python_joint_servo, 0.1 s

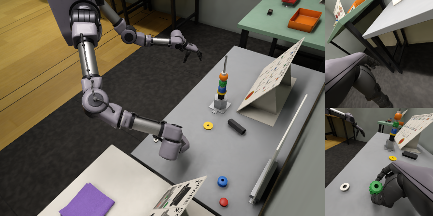R joints -14 63 71 113 -68 -58, 297 -552 754, -25 34 -91, 86 51 -5, 19, tips 14 22 124, 22 68 125, 5 43 69, -11 40 61, -27 38 56. L joints 24 -10 52 -15 -40 10, 612 173 668, 0 0 -100, -100 0 0, 96, tips 15 12 123, 26 -105 124, 5 -106 125, -16 -106 122, -40 -102 103. Torso joints 429. Base. Camera 194 -1187 1705, 8 68 -73, 97 -21 -8
right.servo_j([-0.237, 1.104, 1.232, 1.981, -1.178, -1.008])
right.gripper.move(0.019)
right.move_thumb(0.014, 0.022, 0.124)
right.move_index(0.022, 0.068, 0.125)
right.move_middle(0.005, 0.043, 0.069)
right.move_ring(-0.011, 0.040, 0.061)
right.move_little(-0.027, 0.038, 0.056)
left.servo_j([0.427, -0.177, 0.906, -0.270, -0.702, 0.169])
left.gripper.move(0.096)
left.move_thumb(0.015, 0.012, 0.123)
left.move_index(0.026, -0.105, 0.124)
left.move_middle(0.005, -0.106, 0.125)
left.move_ring(-0.016, -0.106, 0.122)
left.move_little(-0.040, -0.102, 0.103)
torso.move(0.429)
base.move(0.000, 0.000, 0.000)

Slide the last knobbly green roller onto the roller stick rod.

right.servo_j([-0.311, 1.217, 1.354, 2.079, -1.093, -0.919])
right.gripper.move(0.005)
right.move_thumb(0.017, 0.036, 0.121)
right.move_index(0.021, 0.055, 0.122)
right.move_middle(0.005, 0.043, 0.066)
right.move_ring(-0.011, 0.040, 0.058)
right.move_little(-0.027, 0.038, 0.054)
left.servo_j([0.429, -0.176, 0.903, -0.269, -0.701, 0.170])
